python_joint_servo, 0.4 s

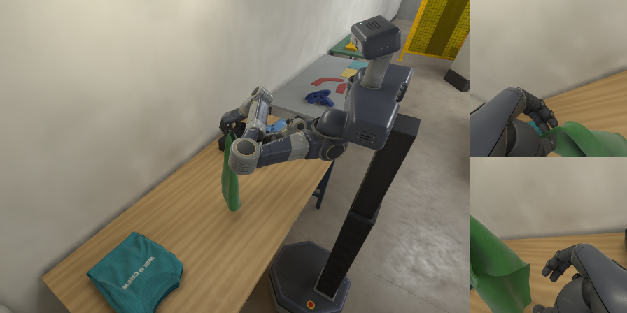R joints 82 32 -115 104 49 -29 43, 437 -14 1112, 0 82 -58, 100 0 0, 41, tips 14 19 124, 24 75 125, 6 75 125, -10 40 66, -21 39 59. L joints 48 94 -76 113 57 -96 80, 497 199 1327, 8 3 -100, -94 -34 -8, 4, tips 12 -40 122, 23 -60 125, 6 -58 125, -10 -43 56, -22 -42 51. Torso joints 834. Base. Camera -59 973 1987, 43 -63 -64, -83 -56 0
right.servo_j([1.439, 0.551, -2.003, 1.820, 0.858, -0.513, 0.756])
right.gripper.move(0.041)
right.move_thumb(0.014, 0.019, 0.124)
right.move_index(0.024, 0.075, 0.125)
right.move_middle(0.006, 0.075, 0.125)
right.move_ring(-0.010, 0.040, 0.066)
right.move_little(-0.021, 0.039, 0.059)
left.servo_j([0.838, 1.634, -1.328, 1.975, 0.991, -1.676, 1.389])
left.gripper.move(0.004)
left.move_thumb(0.012, -0.040, 0.122)
left.move_index(0.023, -0.060, 0.125)
left.move_middle(0.006, -0.058, 0.125)
left.move_ring(-0.010, -0.043, 0.056)
left.move_little(-0.022, -0.042, 0.051)
torso.move(0.834)
base.move(0.000, 0.000, 0.000)

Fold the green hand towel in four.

right.servo_j([1.531, 0.493, -2.071, 1.858, 0.766, -0.531, 0.826])
right.move_thumb(0.015, 0.019, 0.124)
right.move_index(0.024, 0.074, 0.126)
right.move_middle(0.006, 0.074, 0.125)
right.move_little(-0.021, 0.039, 0.058)
left.servo_j([0.840, 1.634, -1.326, 1.977, 0.992, -1.677, 1.390])
left.gripper.move(0.000)
left.move_thumb(0.017, -0.051, 0.118)
left.move_index(0.022, -0.052, 0.122)
left.move_middle(0.006, -0.051, 0.121)
left.move_ring(-0.010, -0.042, 0.056)
left.move_little(-0.021, -0.041, 0.052)
